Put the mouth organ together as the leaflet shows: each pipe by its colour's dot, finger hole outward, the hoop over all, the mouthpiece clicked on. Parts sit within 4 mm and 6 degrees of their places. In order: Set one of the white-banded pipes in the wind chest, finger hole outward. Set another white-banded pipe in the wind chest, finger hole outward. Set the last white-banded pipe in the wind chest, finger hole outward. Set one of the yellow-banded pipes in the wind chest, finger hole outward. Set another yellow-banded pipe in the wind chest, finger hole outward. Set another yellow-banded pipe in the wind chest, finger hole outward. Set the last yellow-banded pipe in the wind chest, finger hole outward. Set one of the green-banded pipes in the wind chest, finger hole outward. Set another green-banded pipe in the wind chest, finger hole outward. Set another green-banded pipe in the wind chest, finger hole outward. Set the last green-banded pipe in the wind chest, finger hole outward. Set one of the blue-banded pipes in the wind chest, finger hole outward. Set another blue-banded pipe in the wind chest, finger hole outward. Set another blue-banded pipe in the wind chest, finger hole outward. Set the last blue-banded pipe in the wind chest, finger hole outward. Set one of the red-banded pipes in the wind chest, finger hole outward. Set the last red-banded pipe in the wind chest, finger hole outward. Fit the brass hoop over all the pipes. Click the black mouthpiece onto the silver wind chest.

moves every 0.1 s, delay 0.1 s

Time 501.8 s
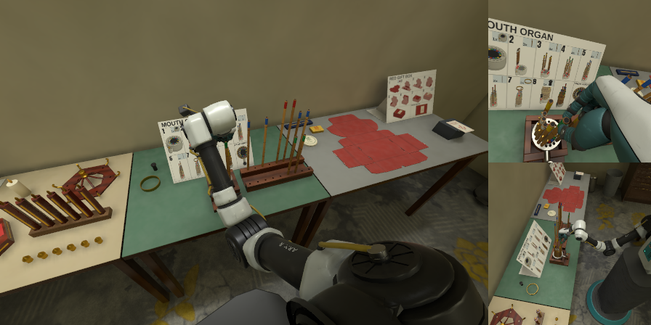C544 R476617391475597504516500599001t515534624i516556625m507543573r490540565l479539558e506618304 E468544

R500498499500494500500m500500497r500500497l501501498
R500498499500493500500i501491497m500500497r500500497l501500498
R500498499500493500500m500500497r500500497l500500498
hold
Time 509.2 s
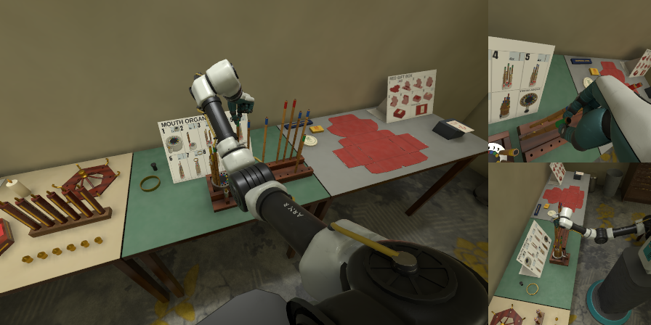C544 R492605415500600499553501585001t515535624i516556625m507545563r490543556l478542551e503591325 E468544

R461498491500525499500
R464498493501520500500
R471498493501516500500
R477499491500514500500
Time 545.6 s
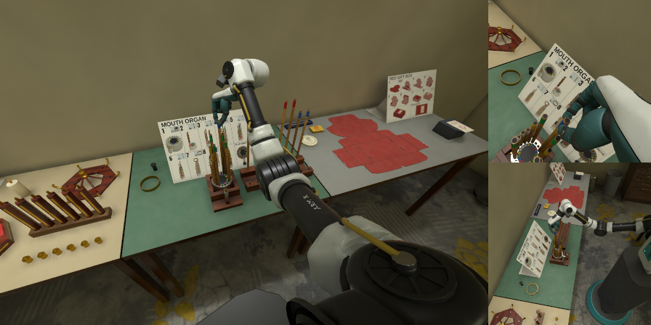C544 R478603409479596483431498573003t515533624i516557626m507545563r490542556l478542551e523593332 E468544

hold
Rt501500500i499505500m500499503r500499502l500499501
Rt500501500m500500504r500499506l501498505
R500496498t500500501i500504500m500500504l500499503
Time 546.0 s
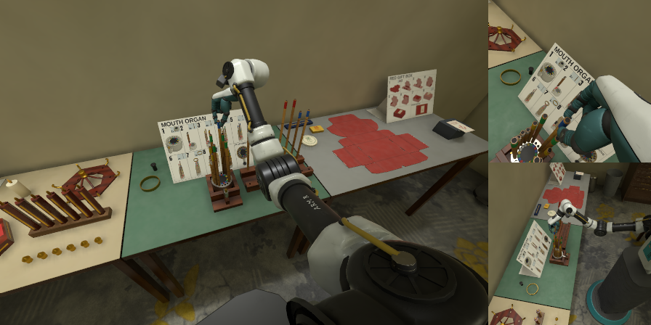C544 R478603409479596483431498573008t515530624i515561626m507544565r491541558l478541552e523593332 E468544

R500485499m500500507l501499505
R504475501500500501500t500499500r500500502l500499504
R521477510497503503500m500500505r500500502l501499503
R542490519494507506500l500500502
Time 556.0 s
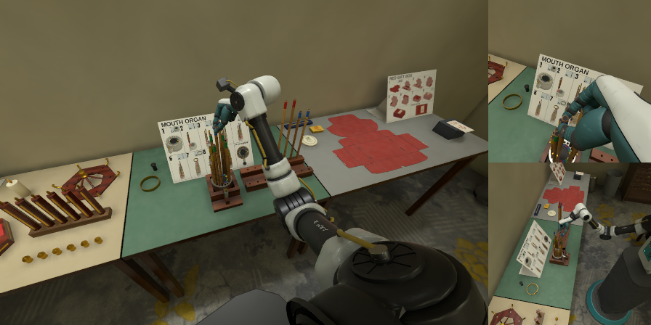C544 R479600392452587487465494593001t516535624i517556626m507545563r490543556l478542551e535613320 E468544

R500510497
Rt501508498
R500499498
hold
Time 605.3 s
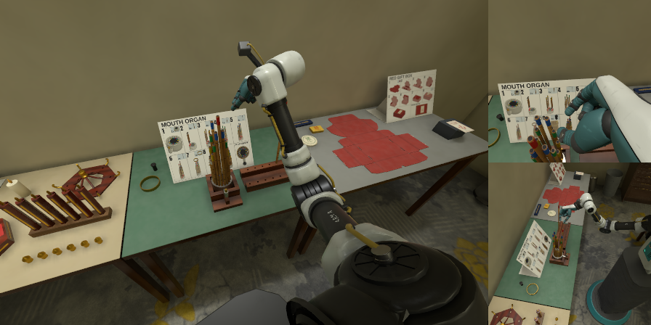C544 R500581404443582508510498599010t515529624i515564626m507543574r490540565l478539559e547603327 E468544

R553504534497517488500
R553504534496517487500
R553504535496518487500
R552505535495518488500
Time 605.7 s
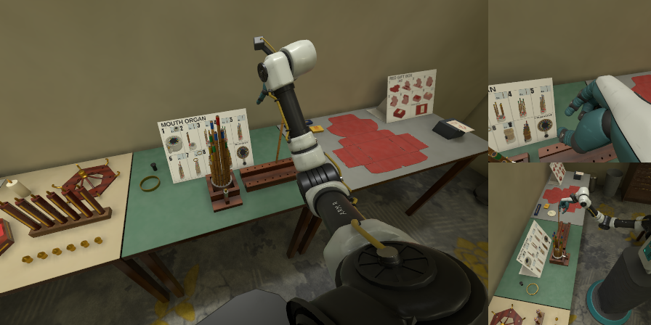C544 R522584418459590515533499594009t515529624i515564626m507543574r490540566l478539559e547596332 E468544

R549505533495517489500
R544504529495515490500
R532506521497511492500
R518510514498507495500
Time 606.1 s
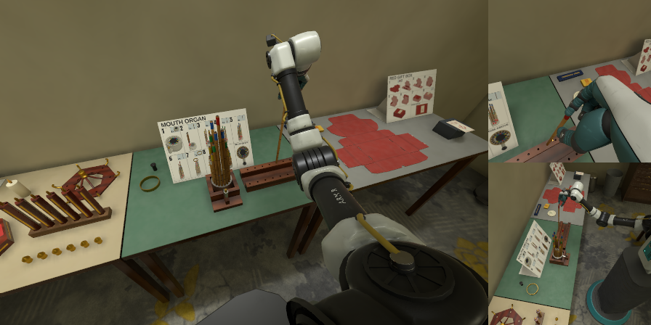C544 R541587431475596515552500585009t515529624i515564626m507543574r490540566l478539559e543586336 E468544

R507511507
R501506502
hold
hold
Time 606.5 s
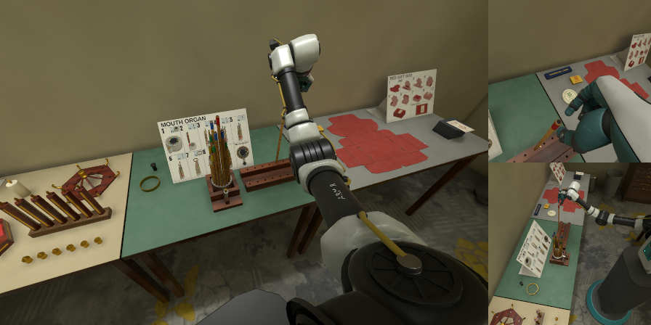C544 R545590434478597514556500583009t515529624i515564626m507543574r490540566l478539559e542585337 E468544

hold
R499506500500501499500
R498513502
R497518503
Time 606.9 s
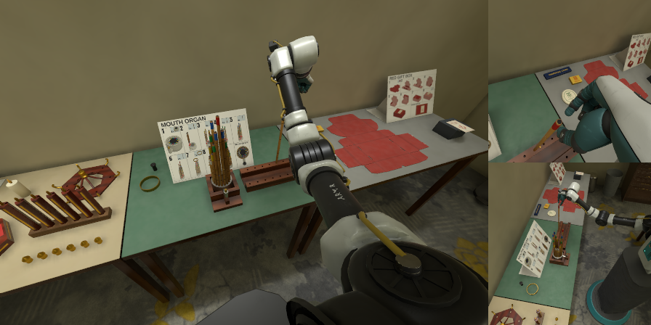C544 R544593435480597515557500583009t515529624i515564626m507543574r490540566l478539559e541586337 E468544

R496515502t500505500i501495500
R497509500
Rt500505500i501494500
Rt500505500i500495500
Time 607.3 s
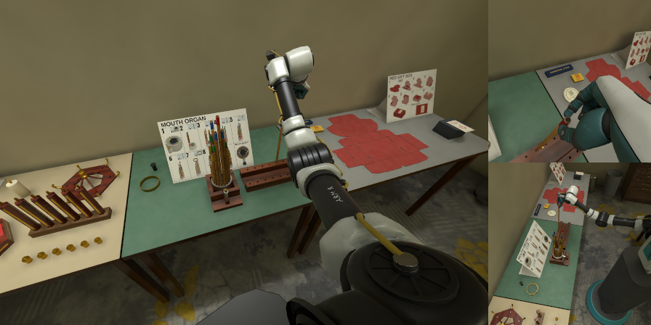C544 R544598436480597514556500583002t515534624i516559626m507543574r490540566l478539559e541588336 E468544

Ri500495500
Rt500502499i500497499
Rt501506497i501493497m500500498r500500498l501500499
R500498498t501510496i502491496m500500497r500500497l501501497
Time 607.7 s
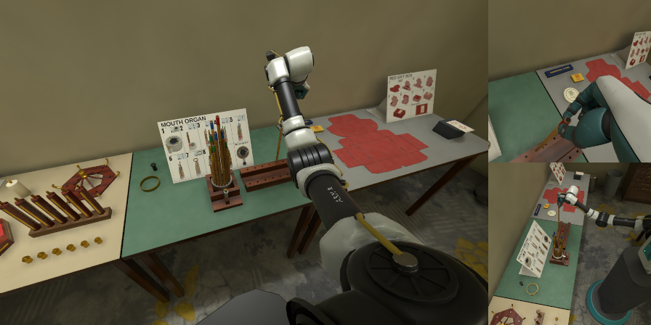C544 R544598436480597515556500583000t515535624i516557626m507543574r490540566l479539559e541588336 E468544

R500497498500499500500m500500497r500500497
R500497498500495500500m500500497r500500497l501500497
R500497498500489500500t501509498m500500497r500500497l500500498
R500498499501482500500i501491497m500500497r500500497l500500498
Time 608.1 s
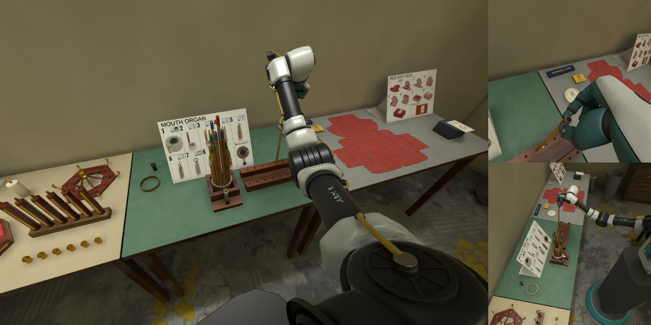C544 R544598436479597513551500586000t515536624i517557625m507544570r490540561l479540555e543588336 E468544

R500498499501477501500
R501498499500475501500m500500497r500501497l500501498
R501497500500474500500
R499497500500473500500m500500497r500501498l500501498
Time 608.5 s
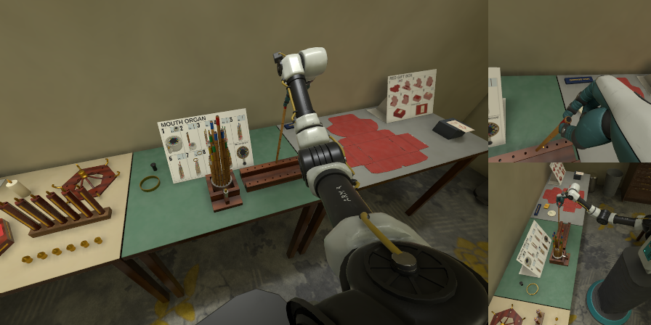C544 R544598436475597505521500598000t515536624i516557625m507544566r490541558l479541553e548585336 E468544

R499497499500473500500
R499497499501475501500m500501497r499501498l500501499
R500497499501478500500
R499498498500483500500
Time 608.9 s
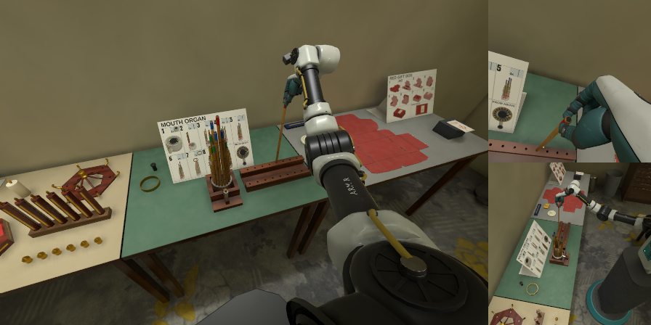C544 R544598437475597497486499599000t515536624i516557625m507545563r490542556l478542551e550577338 E468544

R499498498500487500500
hold
R499497497
hold
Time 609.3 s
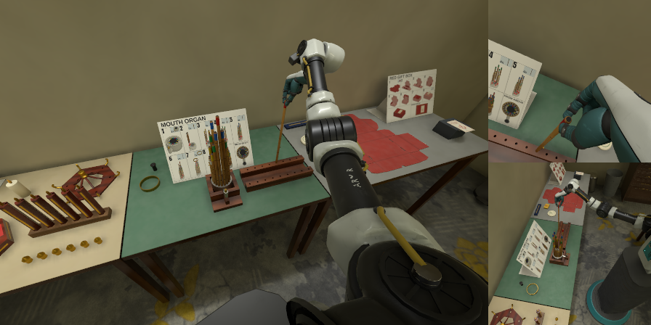C544 R543598437475597494475500597000t515536624i516557625m507545563r490542556l478542551e549571340 E468544

R500498497500500500500
R500498497
hold
Rt501504499i501495499r500501500
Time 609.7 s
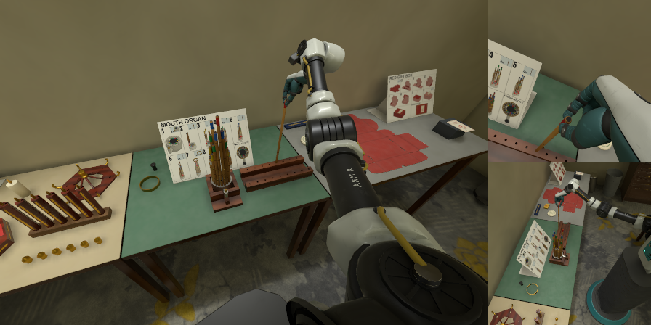C544 R543598437475597494475500597000t515536624i516557625m507545563r490542556l478542551e549571340 E468544

Rt500499500i500499500r500500499
Rt500498500i500502500r500499500
Rt500496500i499504500r500499500
hold
Rm500500502r500500502l500499501
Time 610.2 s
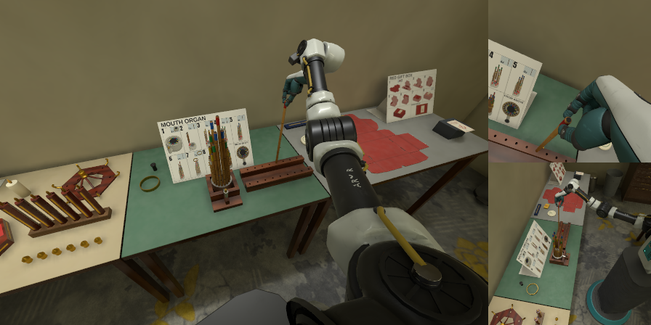C544 R543598437475597494475500597005t515532624i516560626m507545563r490541556l478542551e549571340 E468544

Ri500502500m500500504r500499505l501498503
Rm500499504l500499503
Rm499499507l501499505
Rm499500504r500500502
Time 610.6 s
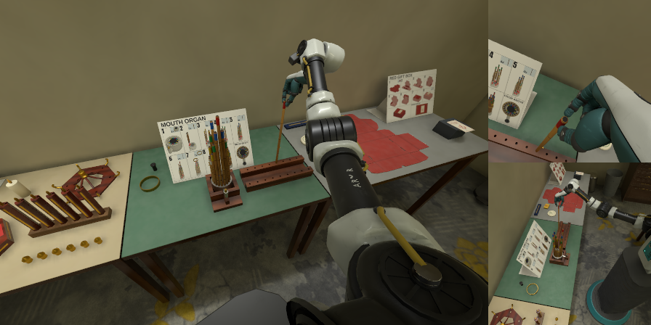C544 R543598437475597494475500597007t515531624i516563626m507544567r490540561l478540554e549571340 E468544

R500491497t500498500i499501500m500501504r500500502l501499504
R501479497m500500502r500500502l500500502
R501472497500506501500m500500502r500500502l500500502
R502474495500516502500m500500502r500500502
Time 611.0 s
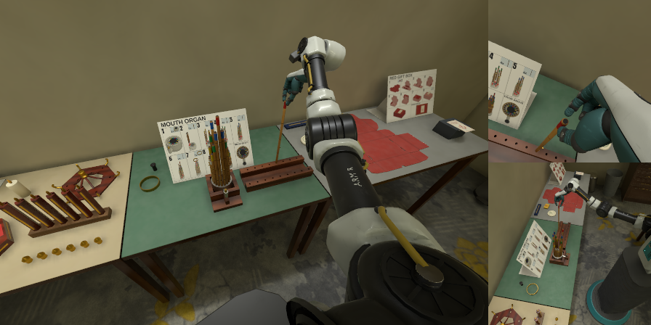C544 R544593437475597494475500597009t515530624i515564626m506544572r490540563l479539559e548568340 E468544

R501484492500525504500m500500502r500500502
R501492491500530505500
R501497491500532506500r500500501
R501498492501534506500
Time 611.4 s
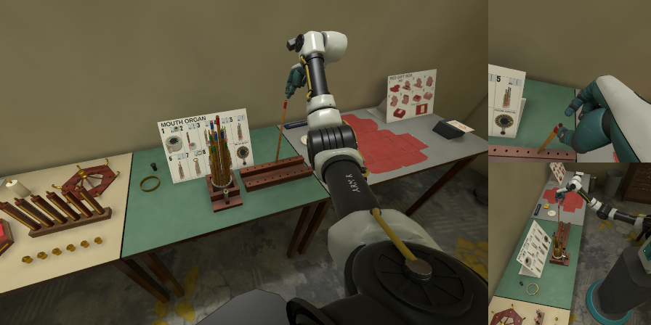C544 R544588435469595503509499600009t515529624i515564626m506544574r490540566l479539560e552581337 E468544

R500498492502534506500
R498498491502533505500
R498498491502533505500
R498498492503533505500
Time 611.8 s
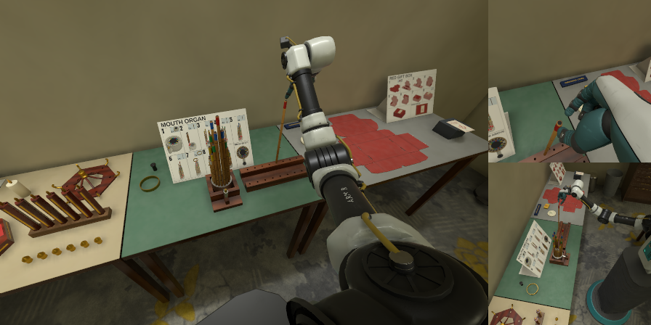C544 R544588433467592521552499585009t515529624i515564626m506544574r490540566l479539560e549590334 E468544

R498498492504533504500
R498498492504533503500
R498499492504531503500
R497499493504528502500
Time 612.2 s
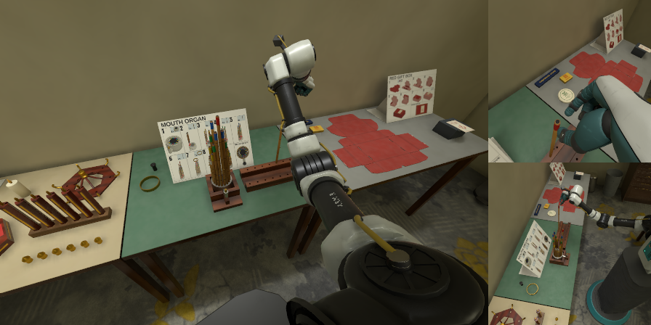C544 R544588431476589539584500554009t515529624i515564626m506544574r490540566l479539560e540593334 E468544

R497502496503523501500
R497507500502515501500
R498510503501508501500
R499506502
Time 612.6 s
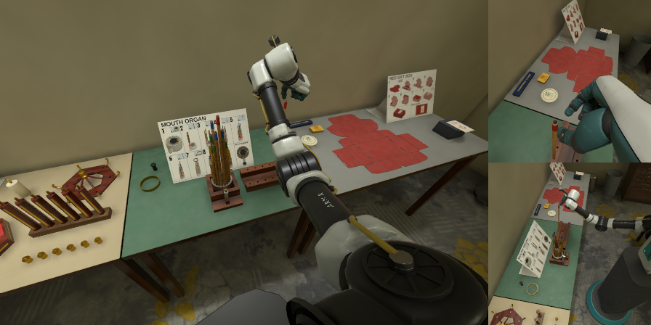C544 R544590431486587548596500529009t515529624i515564626m506544574r490540566l479539560e534593334 E468544

hold
hold
hold
hold
R499505502
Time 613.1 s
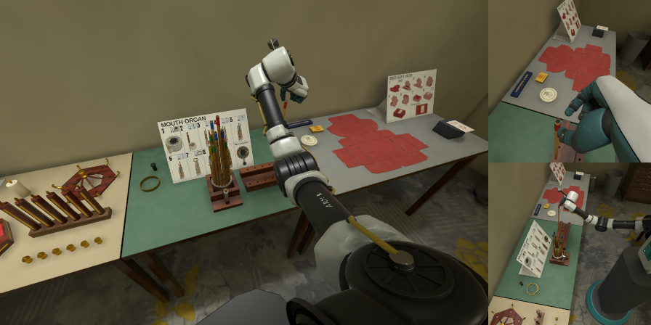C544 R544591432486587548596500528009t515529624i515564626m506544574r490540566l479539560e534593334 E468544

R500512505
R499516507500501499500
R499513506t500505500i501493500
R498508503
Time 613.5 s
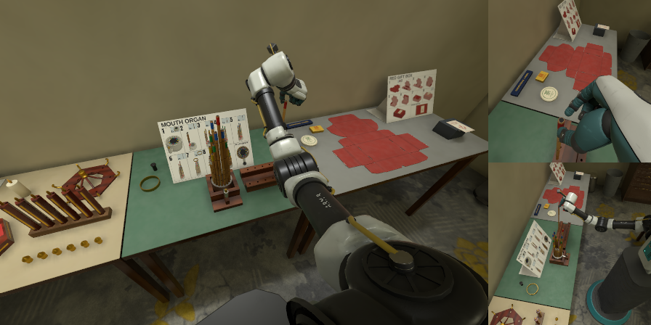C544 R544596434487587548596500527009t515530624i515564626m506544574r490540566l479539560e533593333 E468544

Rt500505500i501493500
Rt500504500i501493500
Rt500502500i500496499
Rt501506498i501493497m500500499r500500499l500500499
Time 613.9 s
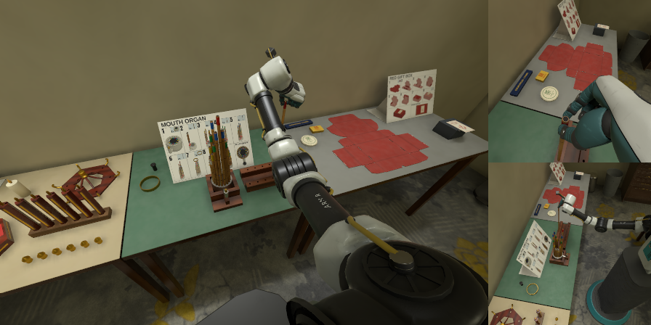C544 R543598435487587548596499527002t515534625i516557627m506544574r490540566l479539560e533593333 E468544

R500496498t501510497i501491496m500500497r500500497l501500497
R500485498i502491496
R500471498t501511497i502489497m500500497r500500497l501500497
R498460498501498500500i502490497m500500497r500500497
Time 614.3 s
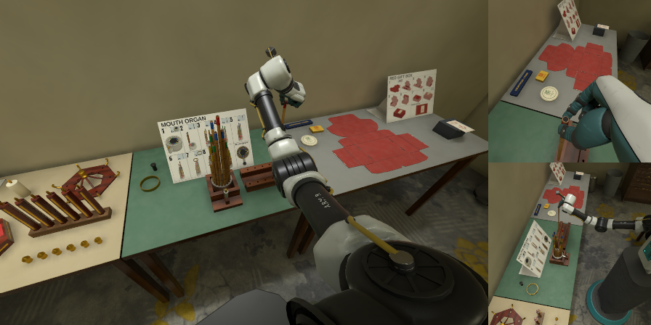C544 R544595435487587548596499527000t515534624i516556625m506544571r490540563l479539557e532591334 E468544

R496456497501497500500m500500497l500500498
R491462496500493500500m500500497r500500497l500500498
R486471496500488500500
R482481495500484500500t501510497m500500497r500501497l500501498
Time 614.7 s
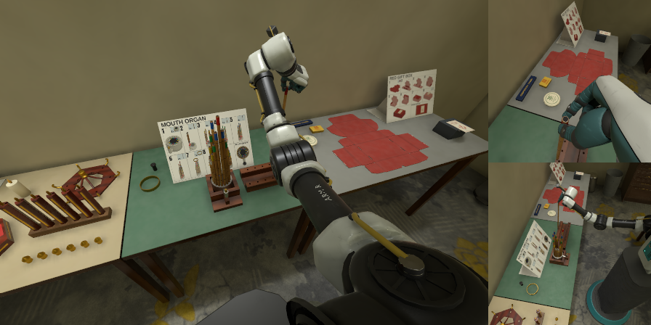C544 R541580435484587547594499533000t515535625i517556626m506544567r490540560l479539554e530585337 E468544

R480486495500483500500
R476492494500480500500m500500497l500501498
R472496493500476500500
R467498493500472500500m500501498r500501499l500501499
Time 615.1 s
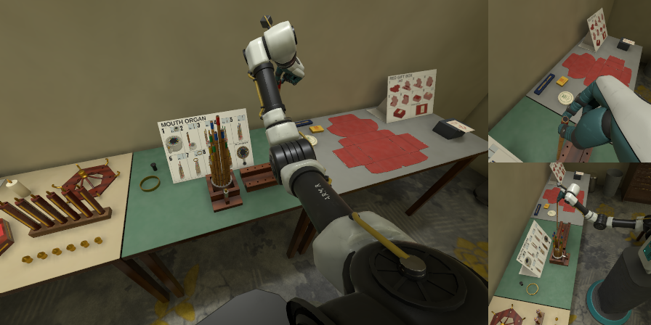C544 R532577433473587542583499556000t515535625i517556626m506544564r490541557l478541552e531587336 E468544

R465498493500470500500
R463498492500469501500
R462498492500468501500r499501499
R461498493500467501500
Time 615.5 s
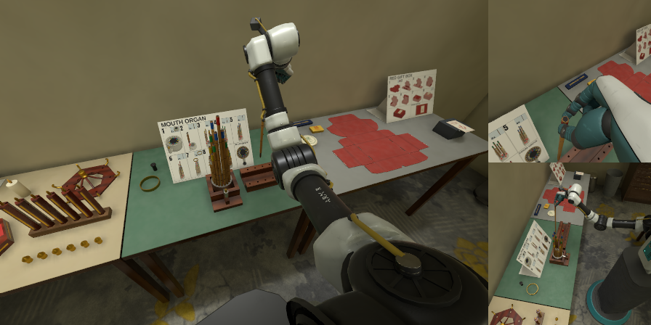C544 R518577430459587527555500584001t515535625i517556626m506545563r490541557l478541551e532588335 E468544

R460497493501467500500
R460497493500467500500
R460497493500468501500
R460497493500468501500
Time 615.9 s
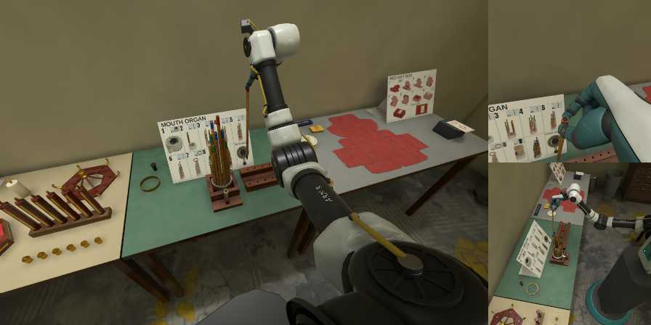C544 R502576427451587507513500599001t515535625i517556626m506545563r490542556l478542551e530584337 E468544

R459498493500469501500
R460498493500473500500
R463498493500479500500
R468498493500482501500
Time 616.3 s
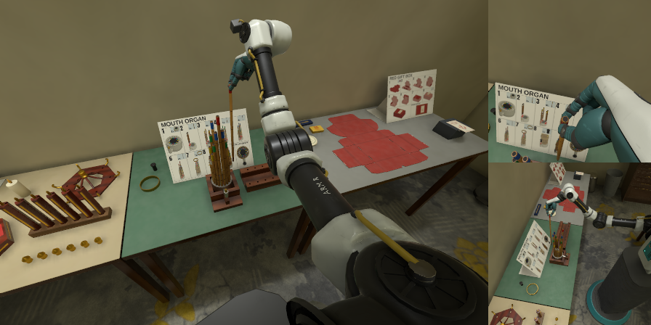C544 R487577424452587487474500597001t515535625i517556626m506545563r490542556l478542551e524575338 E468544

R475498494501484501500
R478500494501487500500
R478502494500490500500
R483501495500494500500
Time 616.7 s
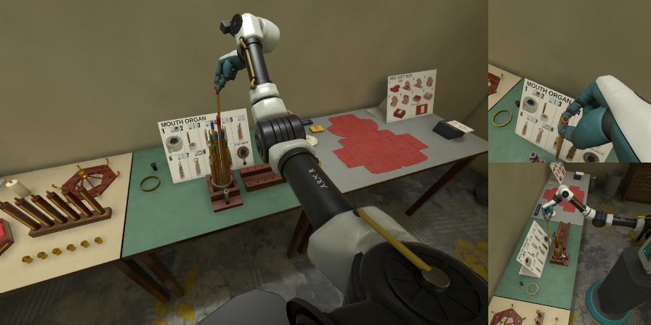C544 R477577422455587478454500589001t515535625i517556626m506545563r490542556l478542551e519568339 E468544

hold
hold
hold
hold
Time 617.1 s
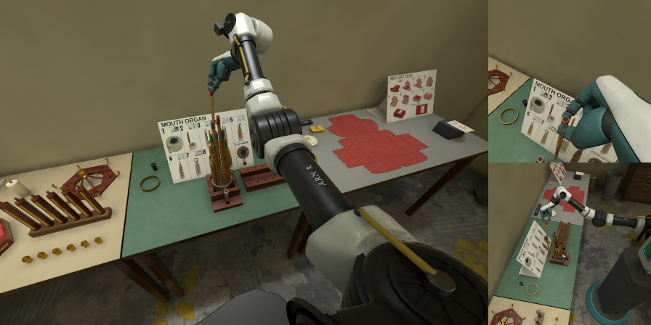C544 R474578422456587476451499587001t515535625i517556626m506545563r490542556l478542551e518567339 E468544

hold
hold
R500499497
hold
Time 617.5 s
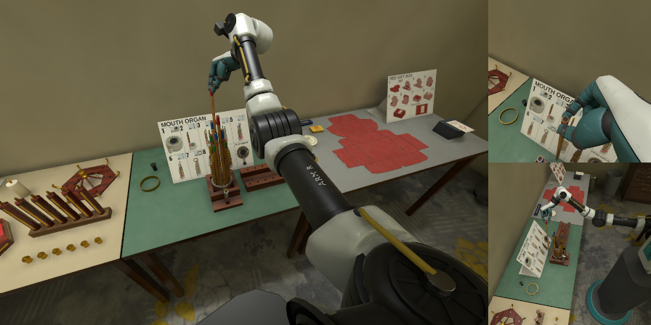C544 R474578422456587476451499587001t515535625i517556626m506545563r490542556l478542551e518567339 E468544

hold
hold
R500498495
R501498491
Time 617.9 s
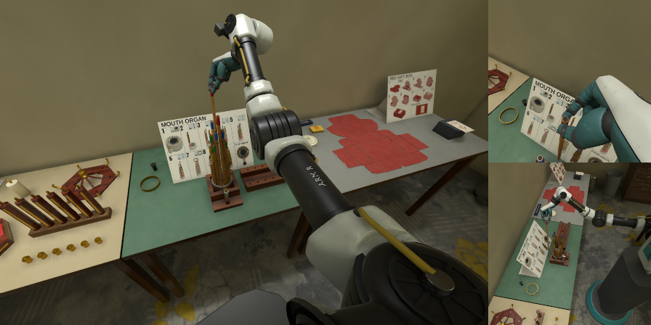C544 R474578422456587476451500587001t515535625i517556626m506545563r490542556l478542551e519568339 E468544

R501499488
R502499488
R501499489
R501499489499500499500
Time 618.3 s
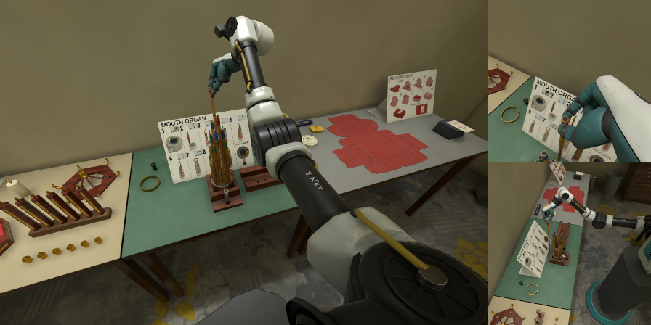C544 R475578418456587476452499587001t515535625i517556626m506545563r490542556l478542551e520574338 E468544

R501499489t502510497r500501500
R501499489
R501499489
R501499489
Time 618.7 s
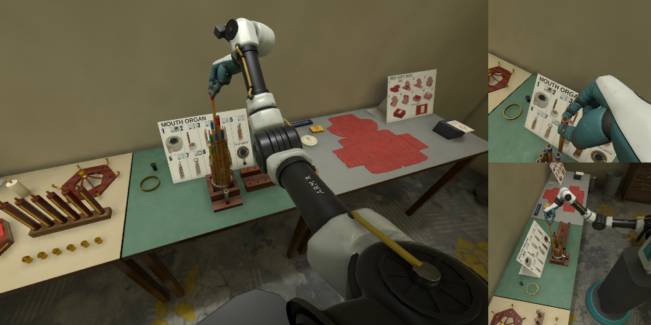C544 R475579415457587476452501588001t516535625i517556626m506545563r490543556l478542551e521578337 E468544

hold
hold
R500498498
hold
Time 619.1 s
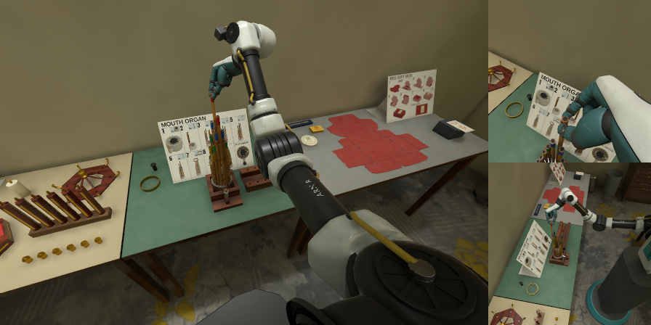C544 R476579413457587476452501587001t516535625i517556626m506545563r490543556l478542551e521580337 E468544

hold
R500498497
R500498495
R500499495
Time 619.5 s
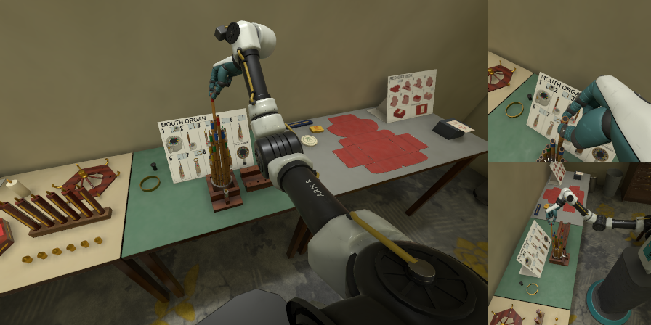C544 R476579412457587475452501587001t516535625i517556626m506545563r490543556l478542551e522580337 E468544

R500499495
R500499495501501500500
R500498494
R500498494
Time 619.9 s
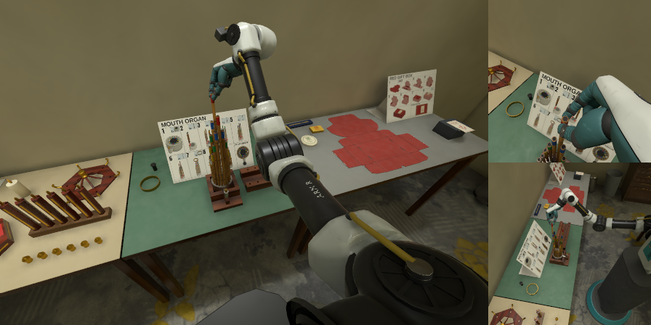C544 R476579411456587476452500588001t516535625i517556626m506545563r490543556l478542551e522583336 E468544

R500499495
R500499495
R500499495
hold
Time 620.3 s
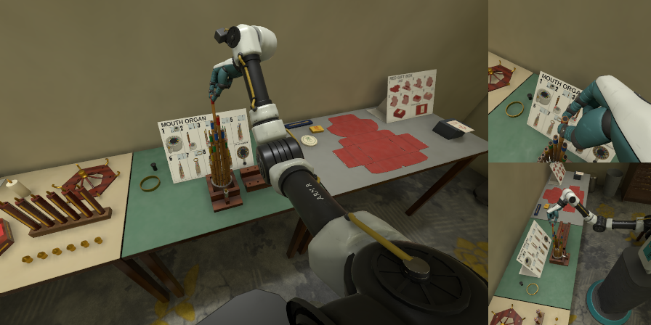C544 R476579410456587477452500588001t516535625i517556626m506545563r490543556l478542551e523584336 E468544

hold
hold
hold
R499498498501500500500
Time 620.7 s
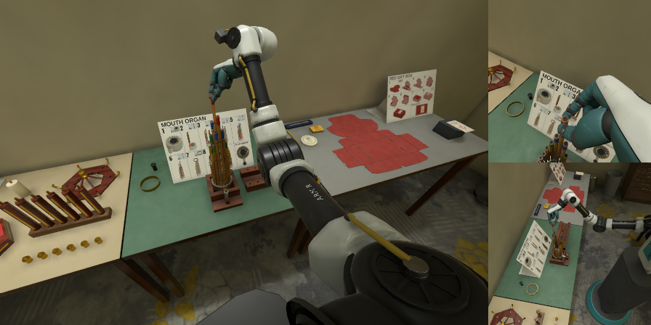C544 R476579409456587477452500588001t516535625i517556626m506545563r490543556l478542551e523584336 E468544

hold
hold
R499498498501499500500
hold
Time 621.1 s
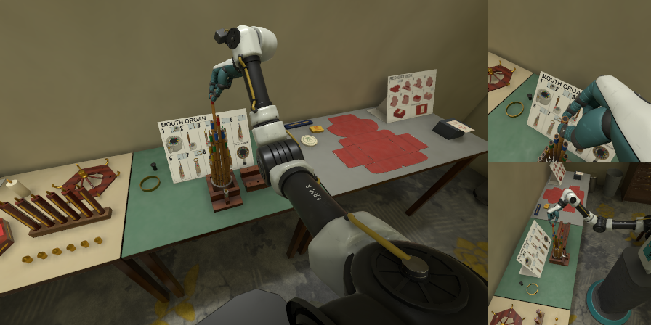C544 R476579410456587477452499588001t516535625i517556626m506545563r490543556l478542551e523585336 E468544

hold
hold
R500499498
R500500498
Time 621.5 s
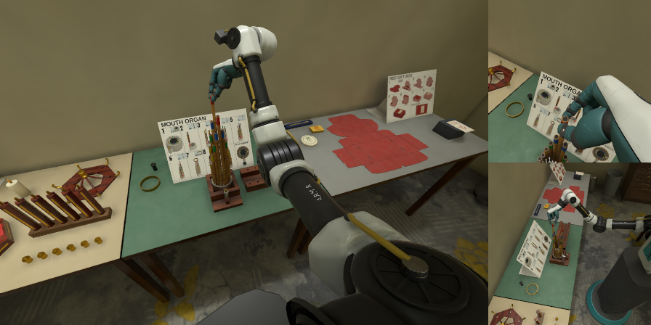C544 R476579410457587477452498587001t516535625i517556626m506545563r490543556l478542551e523585336 E468544

R501501499
R501501499
hold
R500500498
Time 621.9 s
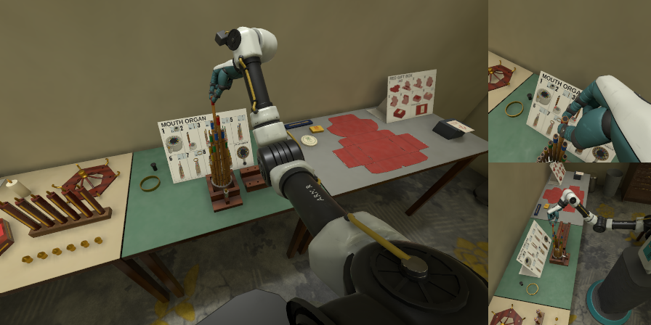C544 R476580410457587477452499588001t516535625i517556626m506545563r490543556l478542551e523585335 E468544

hold
hold
R499499499
R499497499
R499496498
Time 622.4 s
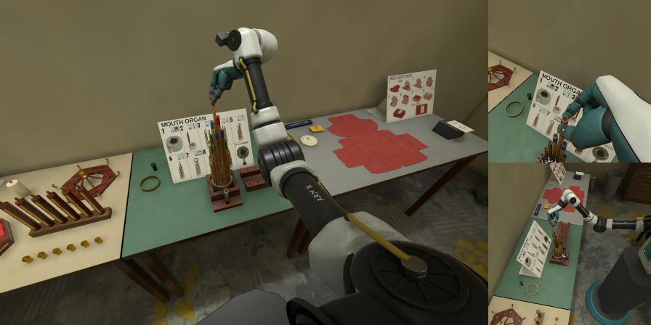C544 R476580410457587477452499588001t516535625i517556626m506545563r490543556l478542551e523585336 E468544

R499495498
hold
hold
hold
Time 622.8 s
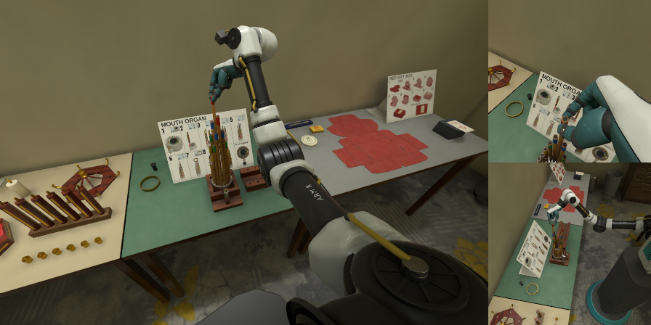C544 R476580410457587477452499588001t516535625i517556626m506545563r490543556l478542551e523584336 E468544

R500498497
R500497497501501500500
hold
R499497497
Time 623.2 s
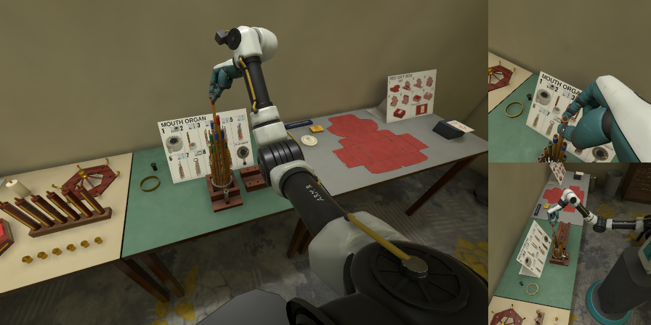C544 R476579410456587478452498588001t516535625i517556626m506545563r490543556l478542551e523585335 E468544

hold
hold
Rt500511497
hold
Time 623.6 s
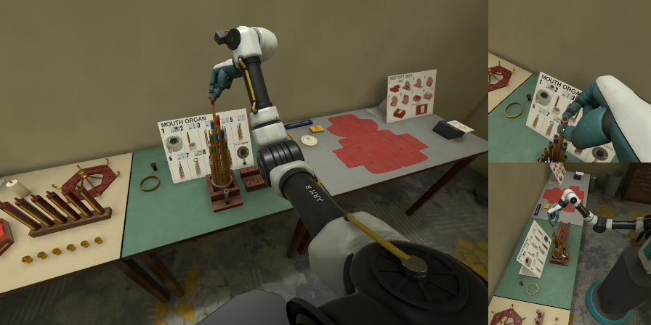C544 R476579409456587478452498588001t516535625i517556626m506545563r490543556l478542551e523585335 E468544

hold
R500499498
R500500498
R501501498
